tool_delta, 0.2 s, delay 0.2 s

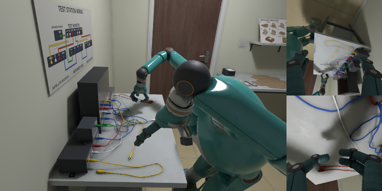R -10 539 1178, -6 96 27, -98 -10 16, 20, tips 0 -19 129, 12 18 130, -12 18 130. L 70 314 434, -12 90 41, -97 -1 -26, 126, tips 0 75 145, 12 -74 147, -12 -74 147. Base. Camera 613, 1 38 92, 100 -4 0

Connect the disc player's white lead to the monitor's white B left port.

R558436481515495573501t500499500i500500500m500501500 L500500500 B500500500
